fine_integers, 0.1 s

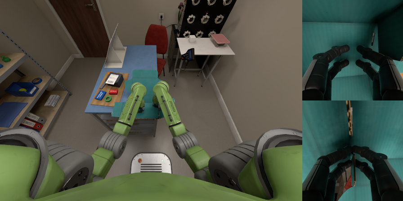R 509 -56 876, 18 0 -98, 2 100 0, 0, tips 19 -7 146, 18 6 146, -18 8 147, -18 -8 147. L 473 110 859, 1 14 -99, 2 99 14, 14, tips 18 15 147, 18 -14 146, -18 -15 146, -18 15 147. Base. Head 0 57. Camera 100 1 1571, 54 0 -84, 0 -100 0
50944,-5579,87615,256,29621,-2,0,1855,-712,14642,1842,591,14585,-1842,750,14671,-1842,-792,14705,47330,11025,85902,304,31243,2156,1355,1810,1525,14682,1842,-1430,14624,-1842,-1528,14636,-1842,1482,14660,0,0,0,17,9984

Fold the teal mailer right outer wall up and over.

50424,-5547,87159,253,29648,3,0,1855,-459,14576,1842,294,14459,-1842,158,14454,-1842,-115,14433,47183,10867,85034,258,31295,2184,3139,1807,1534,14681,1842,-3228,15119,-1842,-2698,14942,-1842,1521,14706,-3,-15,-4,12,9984
